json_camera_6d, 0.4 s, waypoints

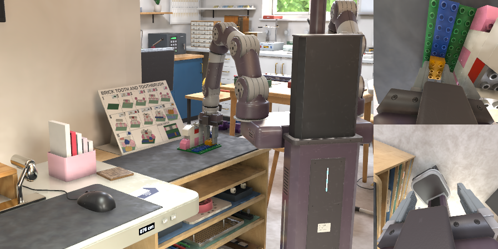R 614 -28 2158, 0 98 22, 99 3 -16, 94. L 106 69 2171, 0 97 23, -79 -14 60, 30. Base. Camera 1319, 0 -97 -23
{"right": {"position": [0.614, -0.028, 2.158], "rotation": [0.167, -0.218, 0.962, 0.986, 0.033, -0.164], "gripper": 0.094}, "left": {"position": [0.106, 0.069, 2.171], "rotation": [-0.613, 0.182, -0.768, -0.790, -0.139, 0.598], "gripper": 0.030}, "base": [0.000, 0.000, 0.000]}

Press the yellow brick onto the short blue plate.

{"right": {"position": [0.615, -0.027, 2.158], "rotation": [0.167, -0.218, 0.962, 0.986, 0.034, -0.163], "gripper": 0.094}, "left": {"position": [0.107, 0.069, 2.171], "rotation": [-0.613, 0.182, -0.769, -0.790, -0.138, 0.598], "gripper": 0.048}, "base": [0.000, 0.000, 0.000]}
